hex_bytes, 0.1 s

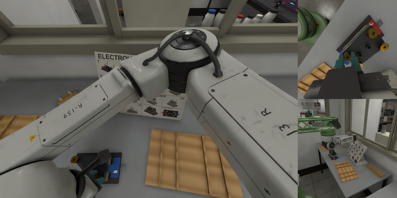R -173 417 -50, 0 100 0, -81 0 58, 24. Base. Camera 522, 0 85 52, 100 0 0

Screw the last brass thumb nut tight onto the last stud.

7F87F57F47FF7FF812971800800800
